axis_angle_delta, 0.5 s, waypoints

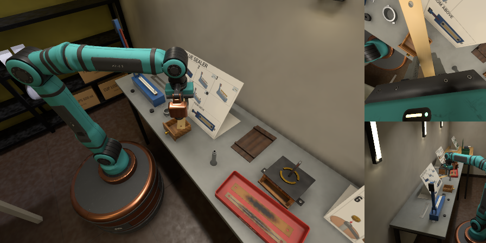R 343 -411 179, 6 3 -100, 56 -83 1, 33. Base. Camera -87 -796 710, 50 46 -74, 60 -80 -9

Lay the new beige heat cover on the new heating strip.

position: 6.5 20.2 -2.4; rotation: -0.07 0.09 0.99 20.7; gripper: 0.0
base: 0.0 0.0 0.0
